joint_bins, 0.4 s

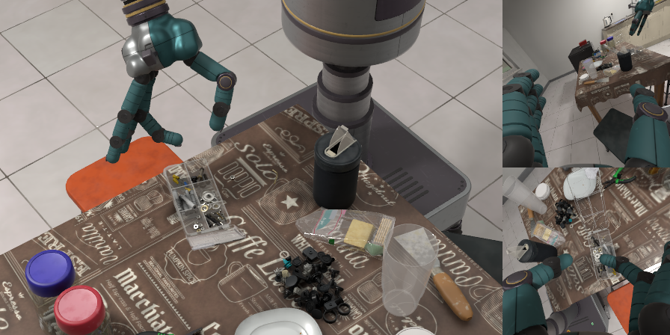R joints 67 32 -28 135 97 52 -60, 234 -603 940, 62 -1 -79, -46 -82 -35, 59, tips 0 -45 220, 37 164 206, 0 43 223, -37 164 206. L joints 38 63 12 88 45 73 -84, 650 119 1040, 4 -99 -12, -91 2 -42, 202, tips 0 120 232, 37 -117 234, 0 -117 234, -37 -117 234. Torso joints 235. Camera 1256 -1178 2090, -56 39 -73, 58 81 -1

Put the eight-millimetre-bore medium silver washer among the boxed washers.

done
